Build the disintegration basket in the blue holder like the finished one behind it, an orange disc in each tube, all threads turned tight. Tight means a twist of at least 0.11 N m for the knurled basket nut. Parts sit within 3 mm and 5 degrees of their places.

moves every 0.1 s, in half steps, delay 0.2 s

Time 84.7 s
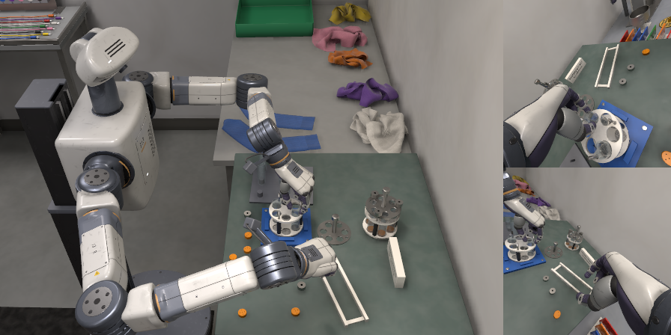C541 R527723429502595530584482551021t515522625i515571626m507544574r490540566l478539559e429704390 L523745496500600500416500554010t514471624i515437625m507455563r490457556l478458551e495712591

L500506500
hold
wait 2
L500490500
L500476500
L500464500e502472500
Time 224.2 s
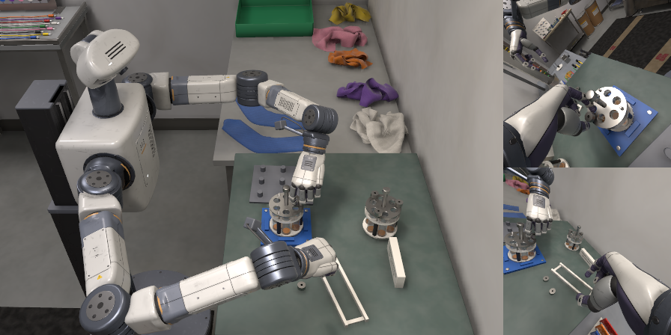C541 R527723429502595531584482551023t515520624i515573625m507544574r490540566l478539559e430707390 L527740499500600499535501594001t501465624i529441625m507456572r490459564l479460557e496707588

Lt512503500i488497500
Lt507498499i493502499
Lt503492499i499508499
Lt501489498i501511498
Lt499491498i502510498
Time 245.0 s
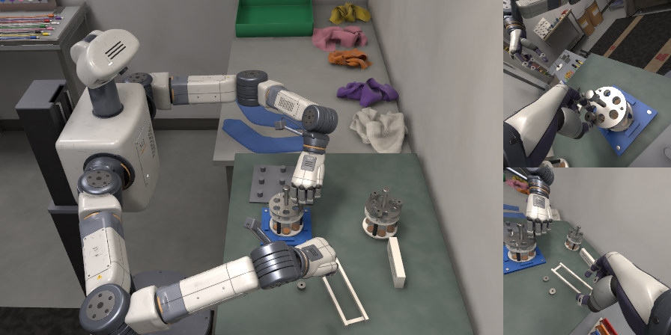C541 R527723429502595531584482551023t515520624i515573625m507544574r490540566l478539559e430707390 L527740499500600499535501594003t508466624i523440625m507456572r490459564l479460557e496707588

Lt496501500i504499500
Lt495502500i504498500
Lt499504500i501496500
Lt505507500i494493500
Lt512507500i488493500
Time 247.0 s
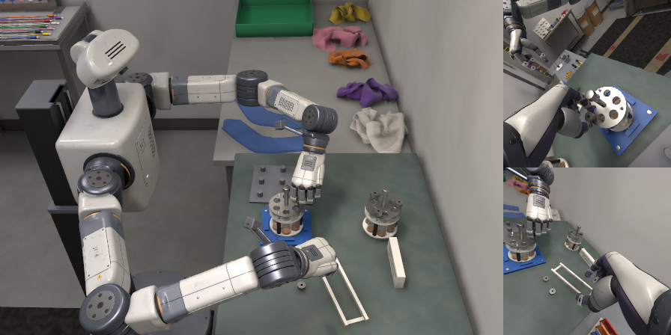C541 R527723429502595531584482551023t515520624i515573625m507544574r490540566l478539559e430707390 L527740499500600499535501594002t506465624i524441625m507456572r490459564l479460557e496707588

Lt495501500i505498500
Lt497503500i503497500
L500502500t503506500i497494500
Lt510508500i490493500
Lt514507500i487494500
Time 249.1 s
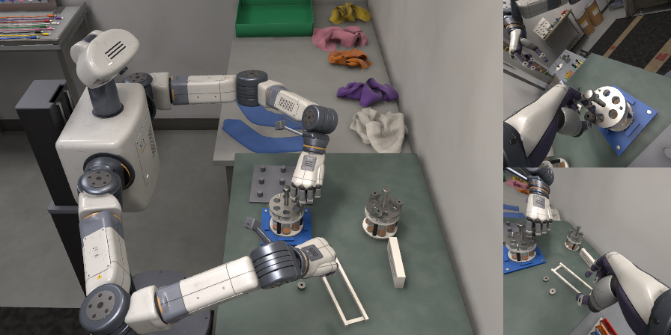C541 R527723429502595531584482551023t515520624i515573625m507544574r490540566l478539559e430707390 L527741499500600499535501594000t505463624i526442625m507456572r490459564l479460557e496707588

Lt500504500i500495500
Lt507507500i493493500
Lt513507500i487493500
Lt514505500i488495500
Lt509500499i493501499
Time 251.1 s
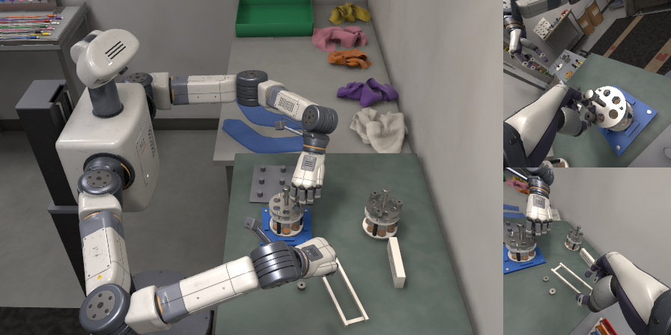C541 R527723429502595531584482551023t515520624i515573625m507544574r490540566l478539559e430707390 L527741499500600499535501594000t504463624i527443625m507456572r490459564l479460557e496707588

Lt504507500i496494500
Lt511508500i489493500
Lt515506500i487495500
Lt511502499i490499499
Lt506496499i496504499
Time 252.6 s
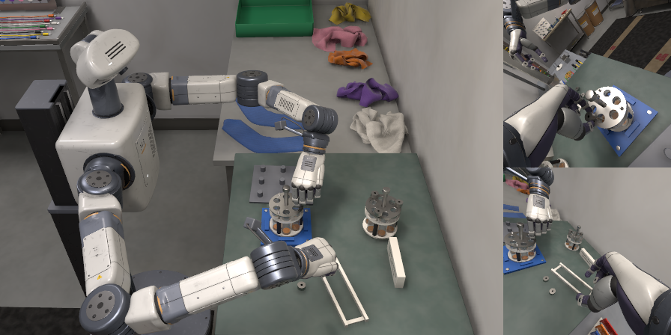C541 R527723429502595531584482551023t515520624i515573625m507544574r490540566l478539559e430707390 L527741499500600499535501594005t510467624i521439625m507456572r490459564l479460557e496707588

hold
Lt496498500i503501500
Lt495501500i505499500
Lt496503500i504498500
Lt502506500i499495500
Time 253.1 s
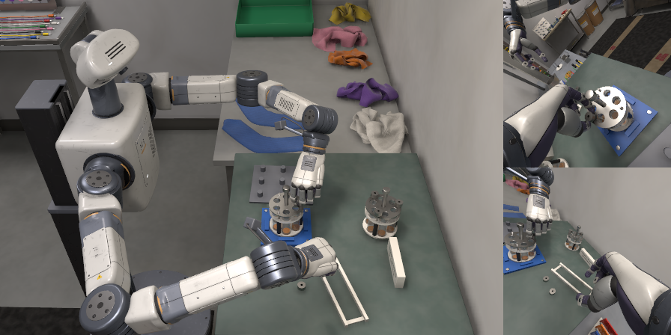C541 R527723429502595531584482551023t515520624i515573625m507544574r490540566l478539559e430707390 L527741499500600499535501594000t504464624i526442625m507456572r490459564l479460557e496707588

Lt509508500i492493500
Lt514507500i487493500
Lt513503500i489497500
Lt508498499i494502499
Lt503492499i498508499
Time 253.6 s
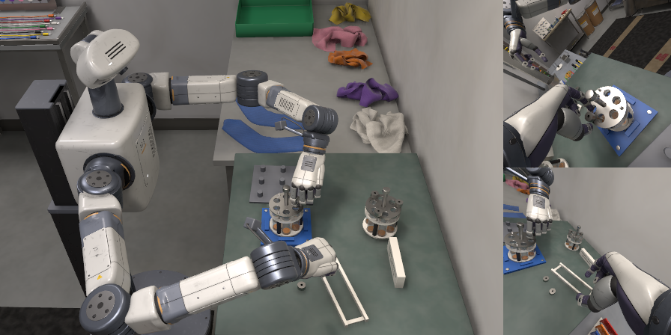C541 R527723429502595531584482551023t515520624i515573625m507544574r490540566l478539559e430707390 L527741499500600499535501594013t512472624i519434625m507456572r490459564l479460557e496707588

Lt501489498i501511498
Lt498491498i501510498
hold
Lt497491498i502509498
Lt497491498i504509498
Lt496490498i505510497
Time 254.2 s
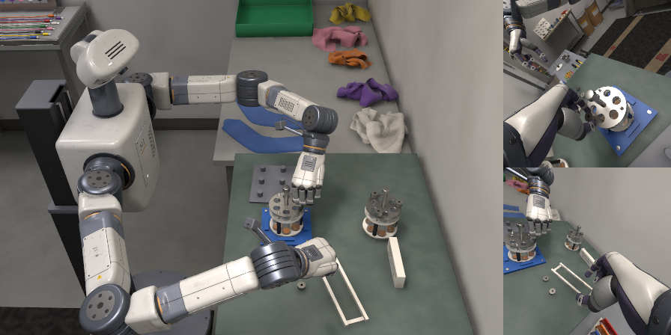C541 R527723429502595531584482551023t515520624i515573625m507544574r490540566l478539559e430707390 L527741499500600499535501594007t515468624i516438625m507456572r490459564l479460557e496707588

Lt496489498i505511497
Lt496488498
Lt497488498i502511497
Lt499488498i501511497
Lt496497500i503503500
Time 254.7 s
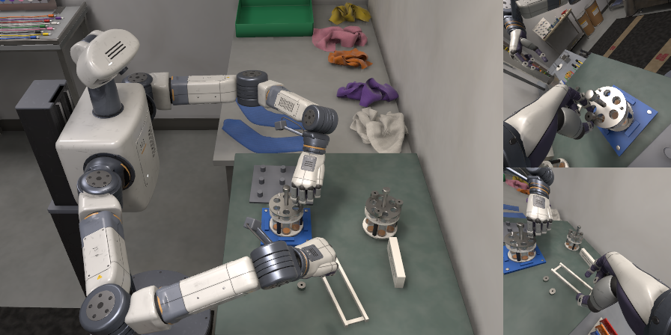C541 R527723429502595531584482551023t515520624i515573625m507544574r490540566l478539559e430707390 L527741499500600499535501594004t509467624i523440625m507456572r490459564l479460557e496707588

Lt495500500i504499500
Lt495502500i504497500
Lt499504499i501495500
Lt506507499i494493500
Lt512507500i488493500
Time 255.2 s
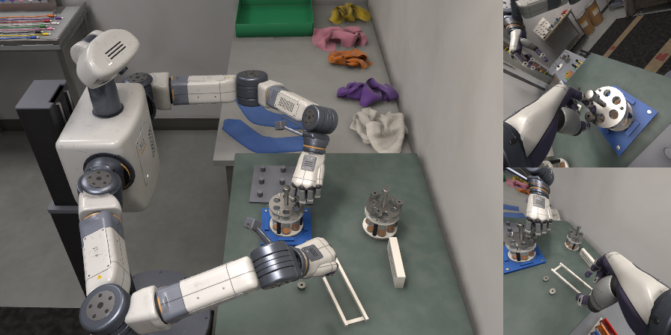C541 R527723429502595531584482551023t515520624i515573625m507544574r490540566l478539559e430707390 L527741499500600499535501594001t501465624i529442625m507456572r490459564l479460557e496707588

Lt514506500i487495500
Lt510501500i492500500
Lt505495499i497506499
Lt501490498i500511498
Lt500489498i501511498
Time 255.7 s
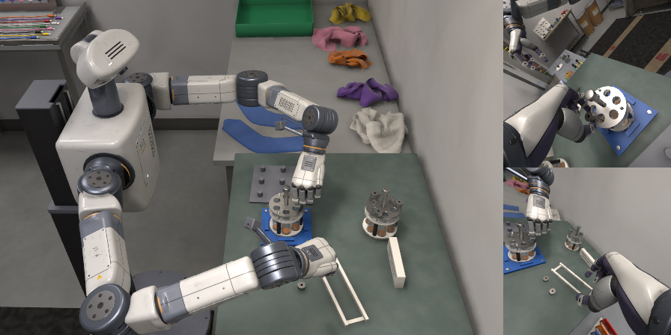C541 R527723429502595531584482551023t515520624i515573625m507544574r490540566l478539559e430707390 L527741499500600499535501594012t516472624i516434625m507456572r490459564l479460557e496707588

Lt498491498
Lt497491498i502509498
Lt497491498i504510497
Lt496490498i504510497
Lt496489498i505511497
Lt495488498i504511497
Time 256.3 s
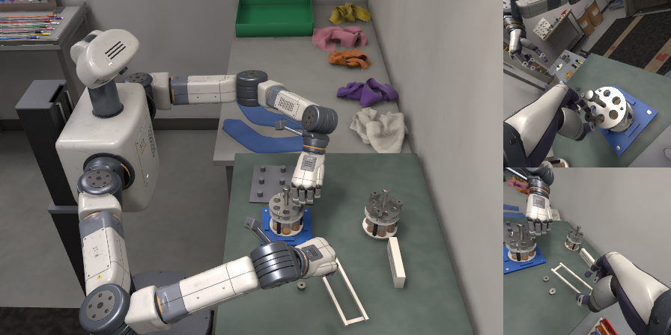C541 R527723429502595531584482551023t515520624i515573625m507544574r490540566l478539559e430707390 L527741499500600499535501594007t514468624i517438625m507456572r490459564l479460557e496707588

Lt496488498i503512497
Lt497488498i501511497
Li500510497
Lt494499499i503500500
Lt493501499i505497500
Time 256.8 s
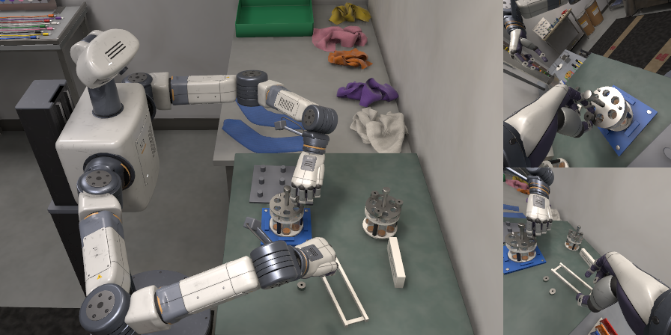C541 R527723429502595531584482551023t515520624i515573625m507544574r490540566l478539559e430707390 L527741499500600499535501594001t508465624i525442625m507456572r490459564l479460557e496707588

Lt494502499i503496500
Lt502506500i498494500
Lt510508500i491493500
Lt514507500i486494500
Lt512503500i489498500
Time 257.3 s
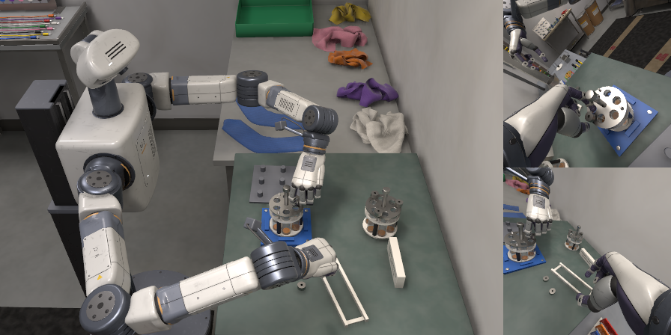C541 R527723429502595531584482551023t515520624i515573625m507544574r490540566l478539559e430707390 L527741499500600499535500594004t501466624i529439625m507456572r490459564l479460557e496707588

Lt507497500i495503500
Lt503491499i500509499
Lt501488498i501511498
Lt498491498i501510498
hold
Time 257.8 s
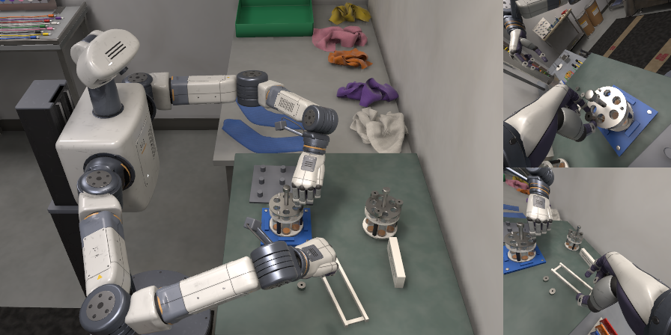C541 R527723429502595531584482551023t515520624i515573625m507544574r490540566l478539559e430707390 L527741499500600499535501594007t517469624i516437625m507456572r490459564l479460557e496707588

Lt497491498i503509498
Lt496491498i504509497
Lt496490498i505510497
Lt495489498i504511497
Lt496488498i504511497
Lt496488498i502512497
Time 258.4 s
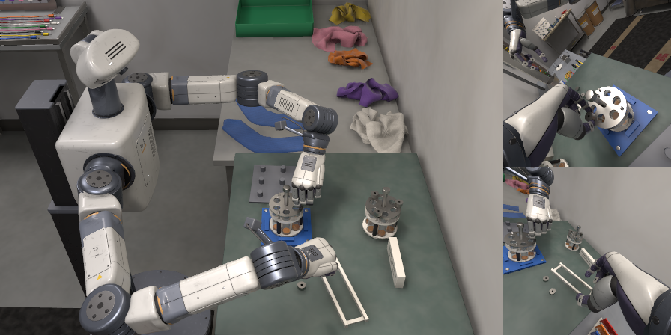C541 R527723429502595531584482551023t515520624i515573625m507544574r490540566l478539559e430707390 L527741499500600499535501594006t513468624i519438625m507456572r490459564l479460557e496707588

Lt498488498
Lt494497499i503503500
Lt492499499i504500500
Lt494502499i505497500
Lt499504500i500495500
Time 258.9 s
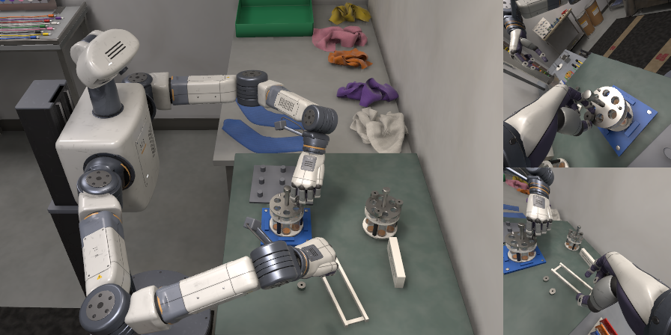C541 R527723429502595531584482551023t515520624i515573625m507544574r490540566l478539559e430707390 L527741499500600500535500594000t506464625i526443625m507456572r490459564l479460557e496707588

Lt507507500i493493500
Lt513507500i487493500
Lt514505500i488495500
Lt509500499i493501499
Lt504494499i498507499
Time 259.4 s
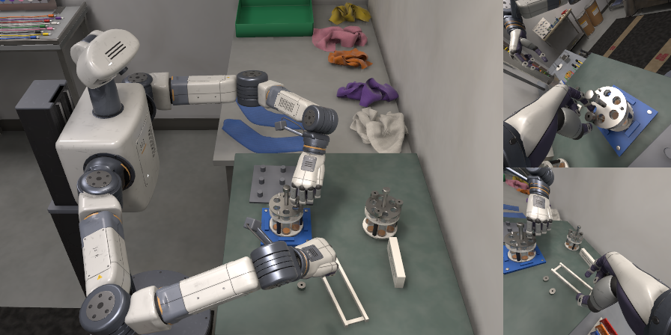C541 R527723429502595531584482551023t515520624i515573625m507544574r490540566l478539559e430707390 L527741499500600499535501594012t510471624i520434626m507456572r490459564l479460557e496707588

Lt501489498i500511498
Lt498490498i501511498
hold
Lt497491498i502510498
Lt497491498i504510497
Lt496490498i505510497
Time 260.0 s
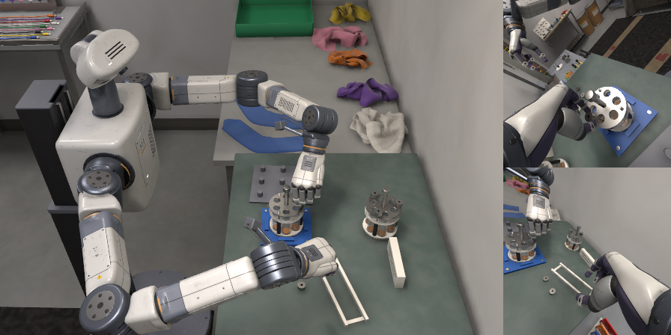C541 R527723429502595531584482551023t515520624i515573625m507544574r490540566l478539559e430707390 L527741499500600499535501594007t515469624i515437625m507456572r490459564l479460557e496707588

Lt495489498i505511497
Lt495488498i504511497
Lt495488498i502512497
Lt496488498i501512497
Lt494499500i503499501
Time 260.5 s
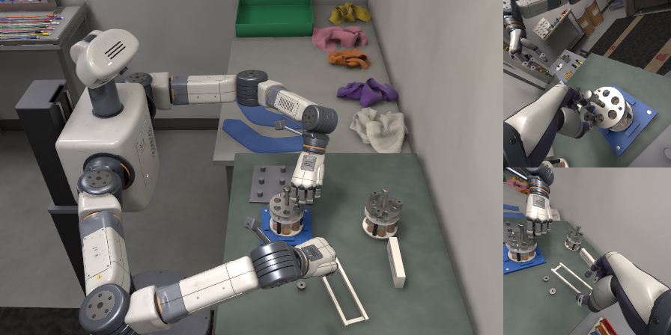C541 R527723429502595531584482551023t515520624i515573625m507544574r490540566l478539559e430707390 L527741499500600499535500594002t511466625i523441625m507456572r490459564l479460557e496707588

Lt493502499i505495501
Lt492503499i506493501
Lt497504500i503494501
Lt504506500i496493500
Lt511507500i489493500
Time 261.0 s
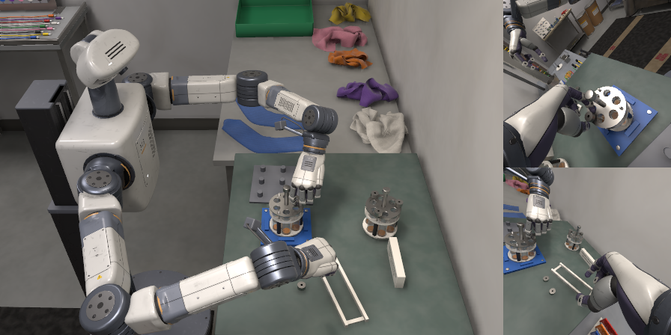C541 R527723429502595531584482551023t515520624i515573625m507544574r490540566l478539559e430707390 L527741499500600500535500594001t501465624i529442625m507456572r490459564l479460557e496707588

Lt514506500i486494500
Lt511502500i491499500
Lt506496499i496504499
Lt502491498i500510498
Lt501489498i501511498
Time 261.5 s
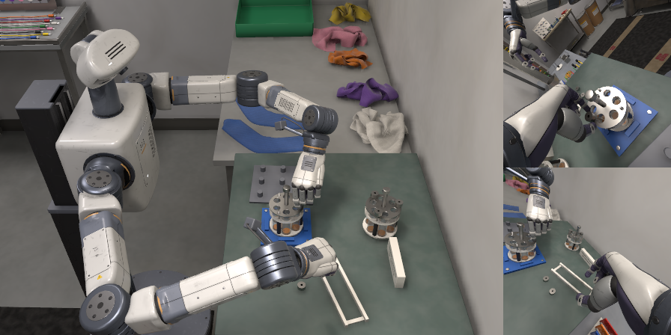C541 R527723429502595531584482551023t515520624i515573625m507544574r490540566l478539559e430707390 L527741499500600499535501594012t515472624i516434625m507456572r490459564l479460557e496707588

Lt498491498
Li502510498
Lt496491498i503510498
Lt496490498i504510497
Lt495489498i505511497
Lt495489498i505511497
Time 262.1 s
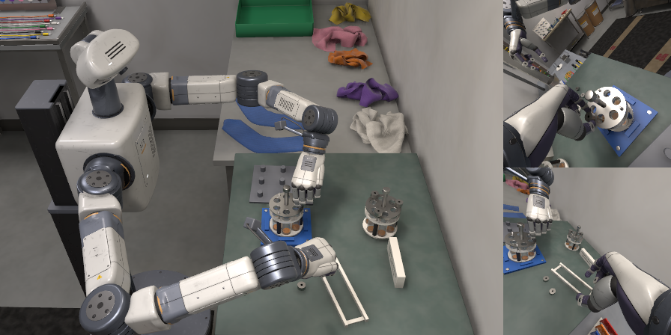C541 R527723429502595531584482551023t515520624i515573625m507544574r490540566l478539559e430707390 L527741499500600499535501594007t515468624i517437626m507456572r490459564l479460557e496707588

Lt495488498i504511497
Lt496488498i502512497
hold
Lt494501500i504496502
Lt491503500i506492502
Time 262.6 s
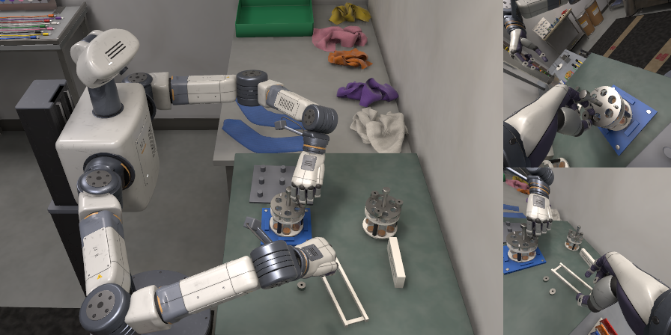C541 R527723429502595531584482551023t515520624i515573625m507544574r490540566l478539559e430707390 L527740500500600500534500594000t508462624i524448623m507456572r490459564l479460557e496707588

L499502496500500500500t492504499
L500502498t500506499i499493500
Lt509508500i492493500
Lt514507500i487493500
Lt513504500i489497500
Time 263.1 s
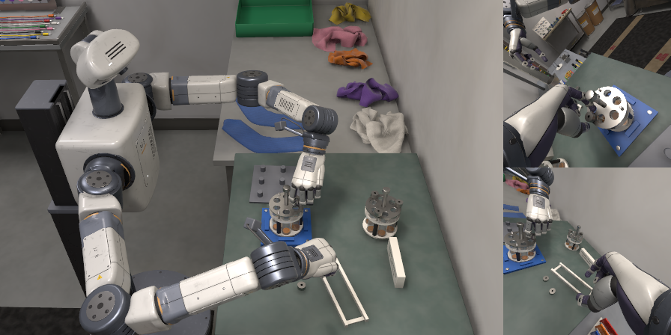C541 R527723429502595531584482551023t515520624i515573625m507544574r490540566l478539559e430707390 L527741499500600500534500594005t502467624i528439625m507456572r490459564l479460557e496707588

Lt508498499i494502499
Lt503492499i498508499
Lt501489498i501511498
L500500500t498491498i501510498
Li502510498
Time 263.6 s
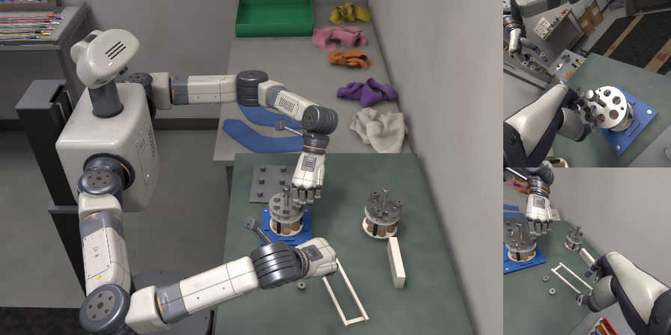C541 R527723429502595531584482551023t515520624i515573625m507544574r490540566l478539559e430707390 L527741499500600500534500594008t516469623i515437625m507456572r490459564l479460557e496707588

Lt497491498i503510497
Lt497490498i504510497
Lt495490498i504510497
Lt495489498i504511497
Lt495488498i504511497
Lt496488498i503512497
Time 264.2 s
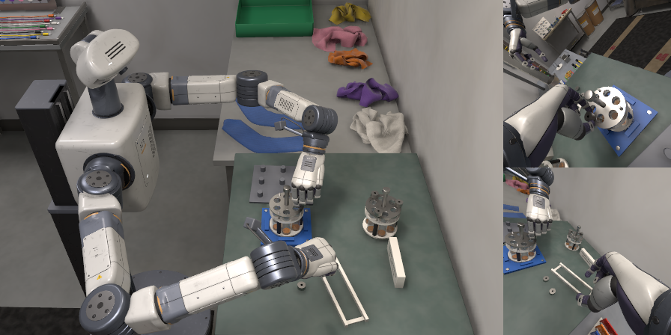C541 R527723429502595531584482551023t515520624i515573625m507544574r490540566l478539559e430707390 L527741499500600500534500594006t513467624i520438625m507456572r490459564l479460557e496707588

hold
Lt494500500i503498501
Lt492503500i505494502
Lt492503500i506493502
Lt498505500i502494501
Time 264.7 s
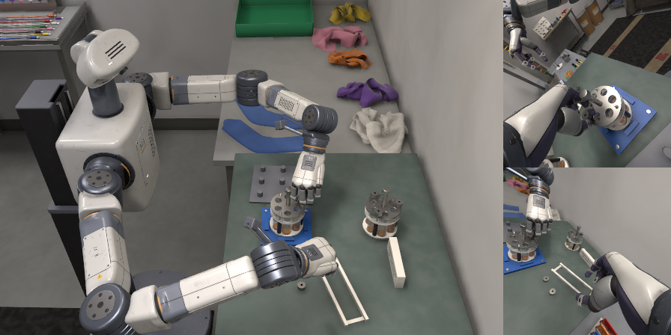C541 R527723429502595531584482551023t515520624i515573625m507544574r490540566l478539559e430707390 L527741500500600500534500594000t504463624i527444625m507456572r490459564l479460557e496707588

Lt506507500i495493500
Lt512507500i488493500
Lt514505500i487495500
Lt509501499i491500499
Lt505495499i497506499
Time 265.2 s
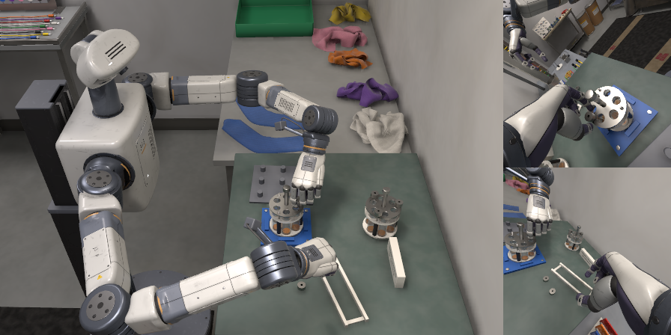C541 R527723429502595531584482551023t515520624i515573625m507544574r490540566l478539559e430707390 L527741499500600500534500594011t510471624i521435625m507456572r490459564l479460557e496707588

Lt501490498i500510498
Lt501489498i502511498
Lt498491498
hold
Lt496491498i503510497
Lt496490498i504511497
Lt495489498i505511497
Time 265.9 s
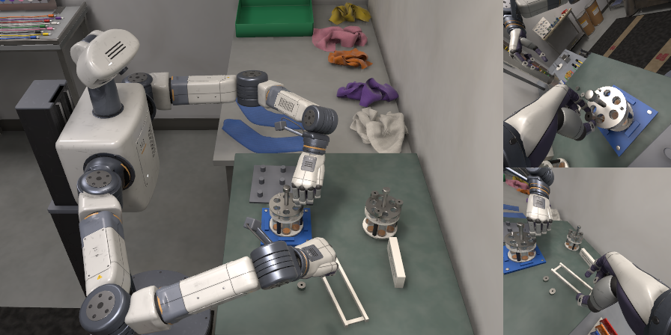C541 R527723429502595531584482551023t515520624i515573625m507544574r490540566l478539559e430707390 L527741499500600500534500594007t515468624i516437625m507456572r490459564l479460557e496707588

Lt495489498i504511497
Lt495488498i503512497
Lt496488498
hold
Lt498496499i502501500
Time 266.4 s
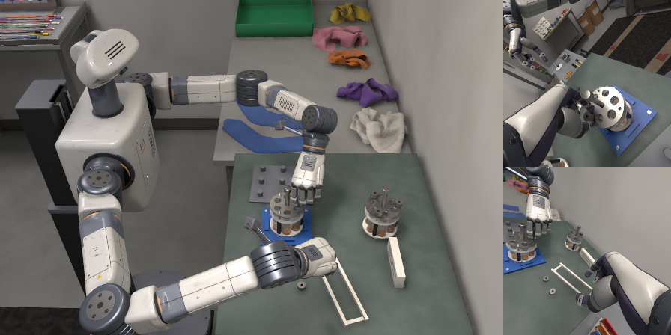C541 R527723429502595531584482551023t515520624i515573625m507544574r490540566l478539559e430707390 L527741499500600500534500594000t509464624i523443624m507456572r490459564l479460557e496707588

Lt494501499i505495501
Lt491504500i506493502
Lt495505500i504492502
Lt503507500i497492501
Lt510507500i491493500
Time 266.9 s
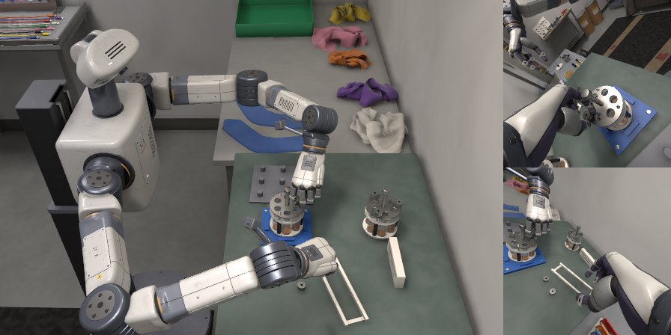C541 R527723429502595531584482551023t515520624i515573625m507544574r490540566l478539559e430707390 L527741499500600500534500594000t503464624i528443624m507456572r490459564l479460557e496707588

Lt513506500i488494500
Lt499499500i501501500
Lt501500500i498500500m500500501l500500501
Lt504502500i496499500m499501502r500501501l500500502
Lt507503500
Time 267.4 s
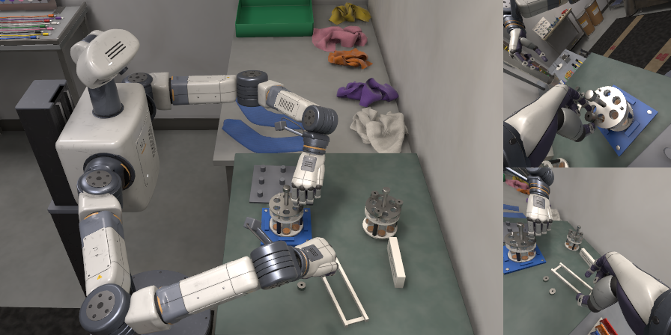C541 R527723429502595531584482551023t515520624i515573625m507544574r490540566l478539559e430707390 L527741499500600500534500594012t511472624i520434626m507456572r490459564l479460557e496707588

Lt504494500i495502500r500501502l500501502
Lt501494500i498504500
Li499505500
Lt500499500i500502500
Lt501494498i501506498m500500499r500500499l500500499
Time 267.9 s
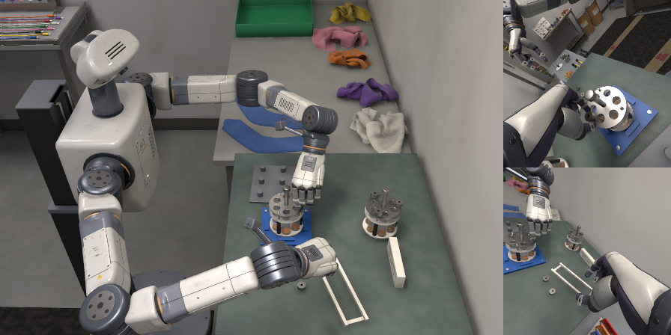C541 R527723429502595531584482551023t515520624i515573625m507544574r490540566l478539559e430707390 L527741499500600500534500594008t515469625i515435626m506457574r490460566l479461560e496707588

Lt501491497i501508497m500500497r500500497l501500497
hold
Li501508498m500500497r500500497l501499497
Lm500500497r500500497l500500497
Lt500492498m500500497
Lm500500497r500500497l500500498
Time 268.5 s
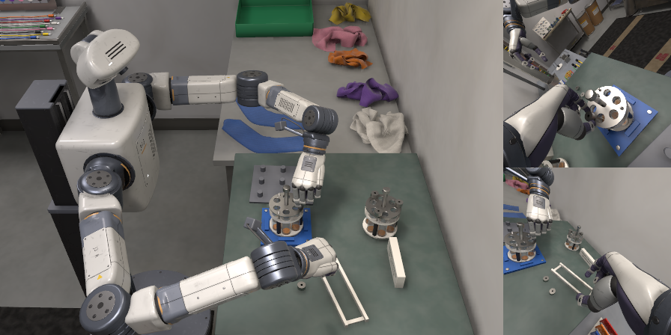C541 R527723429502595531584482551023t515520624i515573625m507544574r490540566l478539559e430707390 L527741499500600500534500594007t515468624i515436625m506456570r491460562l479460556e496707588

hold
Lm500500497r499499498l500499498
hold
hold
Lm500499499r500499499l500499499
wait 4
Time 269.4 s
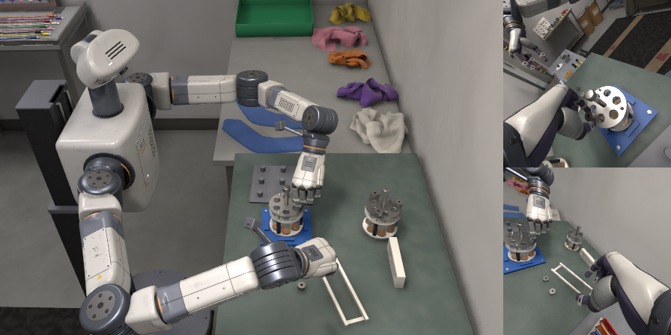C541 R527723429502595531584482551023t515520624i515573625m507544574r490540566l478539559e430707390 L527741499500600500534500594007t515468624i515437625m506455565r490458558l478459552e496707588

Lt500497499i500503499m500500501r500500501l500500501
Lt500504500i500496500m500500502r500500502l500500502
Lt500505500i500495500m500500503r500501503l500501502
Lm500500503l501501502
Lt501502500i499498500m500500503r500500502
Lr500500502l500500502
Lt501499500i499502500m500500502
Lt501495500i500505500l500500501
Lt501491499i501510499r500500501
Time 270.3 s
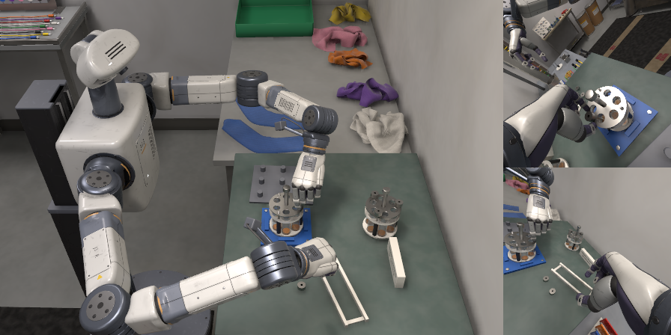C541 R527723429502595531584482551023t515520624i515573625m507544574r490540566l478539559e430707390 L527741499500600500534500594014t516473624i515432625m506456570r490459562l478460556e496707588

Lt501488498i502512498m500500501l501500501
Lt498491498r500500501
hold
Lt497491498i503509498r500500501
Lt496490498i504510498m500500501
Lt495489498i505510497
Lt494489498i504511497
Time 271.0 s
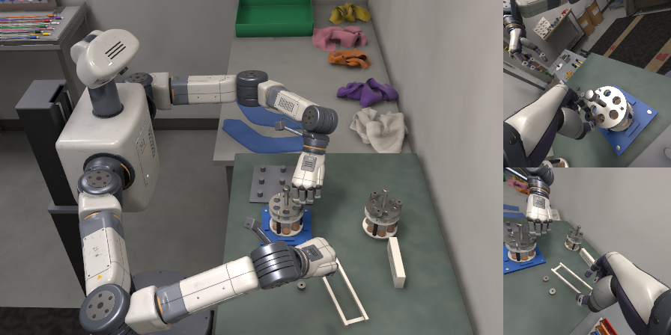C541 R527723429502595531584482551023t515520624i515573625m507544574r490540566l478539559e430707390 L527741499500600500534500594007t515468624i517437626m507456571r490459564l479460557e496707588

Lt495488498i503511497
Lt496488498i503511498
Lt497488498
Lt494500500i504497501
Lt492503500i506494501
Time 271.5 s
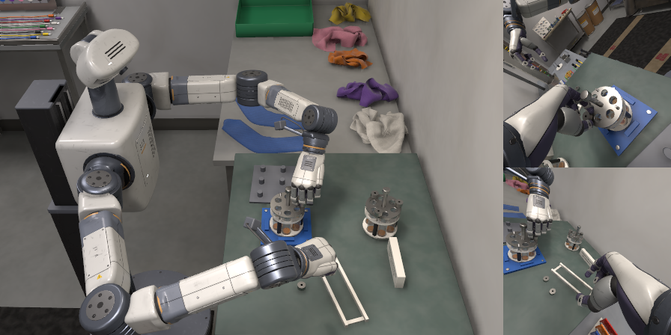C541 R527723429502595531584482551023t515520624i515573625m507544574r490540566l478539559e430707390 L527741500500600500534500594000t508462625i524444625m507456572r490459564l479460557e496707588

Lt492503499i505493501
Lt499505499i500494500
Lt507507500i493493500
Lt513508500i487493500
Lt514506500i487495500
